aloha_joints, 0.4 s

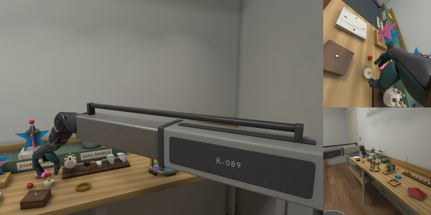R joints -21 90 296 11 -54 -35, 865 344 860, 13 -12 -98, 67 75 0, 46, tips 15 17 122, 24 78 123, 6 78 123, -9 31 78, -19 32 70. Torso joints 554. Base. Camera -6 426 1216, 81 -57 -15, -58 -81 -2
[-0.361, 1.578, 0.296, 0.190, -0.936, -0.603, 0.49, 0.015, 0.017, 0.122, 0.024, 0.078, 0.123, 0.006, 0.078, 0.123, -0.009, 0.031, 0.078, -0.019, 0.032, 0.070, 0.554, 0.000, 0.000, 0.000]

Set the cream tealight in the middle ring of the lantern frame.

[-0.361, 1.531, 0.297, 0.197, -0.888, -0.614, 0.29, 0.015, 0.025, 0.122, 0.024, 0.068, 0.123, 0.006, 0.069, 0.123, -0.009, 0.031, 0.077, -0.018, 0.033, 0.070, 0.555, 0.000, 0.000, 0.000]
